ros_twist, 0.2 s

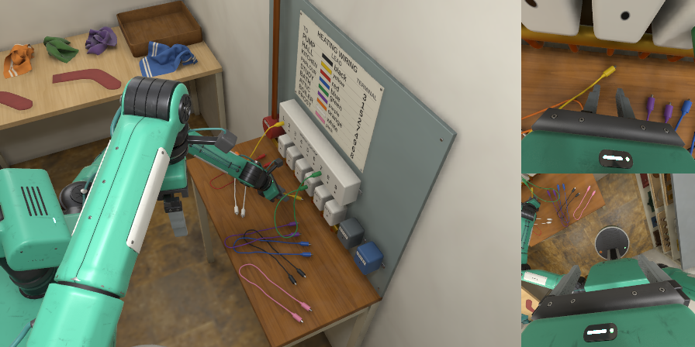R 348 6 1533, 0 0 -100, 0 -100 0, 110. L 657 531 853, 61 11 -79, 17 -99 0, 31. Base. Camera 417 -467 2110, 10 66 -74, 99 -16 -1

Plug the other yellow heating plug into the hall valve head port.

right_twist: {linear: {x: 0.000, y: 0.000, z: 0.000}, angular: {x: 0.00, y: 0.00, z: 0.00}}
right_gripper: {position: 0.110}
left_twist: {linear: {x: 0.106, y: 0.027, z: 0.000}, angular: {x: 0.00, y: 0.00, z: 0.00}}
left_gripper: {position: 0.031}
cmd_vel: {linear: {x: 0.000, y: 0.000}, angular: {z: 0.00}}
